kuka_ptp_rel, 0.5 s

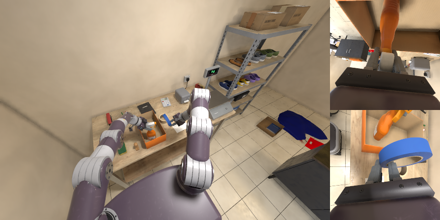R joints 37 68 -1 95 69 45 -29, 486 -329 177, 38 54 -75, 83 17 54, 21. L joints -22 73 28 25 -132 -57 71, 530 -157 178, -14 -62 -77, 97 -22 0, 32. Torso joints 940. Camera 16 -39 955, 60 -30 -74, -45 -89 0

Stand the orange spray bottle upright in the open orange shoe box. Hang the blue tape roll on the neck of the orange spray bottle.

R: PTP_REL {A1 -0.06, A2 -0.18, A3 0.11, A4 0.26, A5 0.34, A6 -0.17, A7 -0.08}
R: GRIP(0.0)
L: PTP_REL {A1 -0.02, A2 0.22, A3 -0.29, A4 -0.03, A5 -0.36, A6 -0.06, A7 0.35}
L: GRIP(55.5)
